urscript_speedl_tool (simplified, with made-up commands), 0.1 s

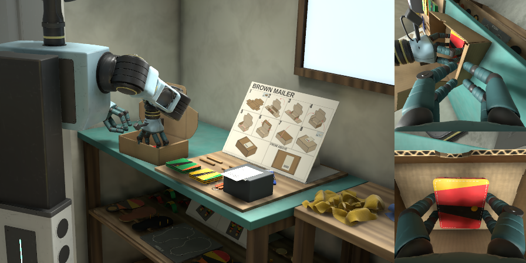R -163 694 2077, 0 100 0, -73 0 69, 81, tips 19 -48 131, 19 50 131, -19 49 131, -19 -49 131. L -279 622 2152, 76 58 -29, -54 81 21, 9, tips 19 13 131, 19 -13 131, -19 -13 131, -19 13 131. Base. Camera 1561, 0 28 96, 100 -2 0

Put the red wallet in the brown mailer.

right: speedl(in_tool([0.000, 0.000, 0.000, 0.00, 0.00, 0.00]), a=5)
right: rq_move(56)
right: set_thumb([0.000, -0.025, -0.001])
right: set_index([0.000, 0.026, -0.001])
right: set_middle([0.000, 0.026, -0.001])
right: set_ring([0.000, -0.025, -0.001])
left: speedl(in_tool([0.000, 0.000, 0.000, 0.00, 0.00, 0.00]), a=5)
left: rq_move(232)
left: set_thumb([0.000, 0.000, 0.000])
left: set_index([0.000, 0.000, 0.000])
left: set_middle([0.000, 0.000, 0.000])
left: set_ring([0.000, 0.000, 0.000])
set_base([0.000, 0.000, 0.00])
